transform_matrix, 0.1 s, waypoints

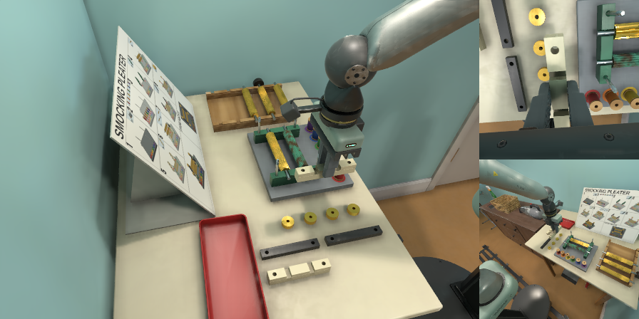R 501 -134 134, 0 0 -100, 0 -100 0, 17. Camera 761 275 612, -15 -69 -71, -98 22 -1
matrix: 1.000 0.000 0.000 0.501 0.000 -1.000 0.000 -0.134 0.000 0.000 -1.000 0.134; gripper: 0.017

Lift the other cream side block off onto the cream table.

matrix: 1.000 -0.004 0.001 0.476 -0.004 -1.000 0.003 -0.062 0.001 -0.003 -1.000 0.104; gripper: 0.000
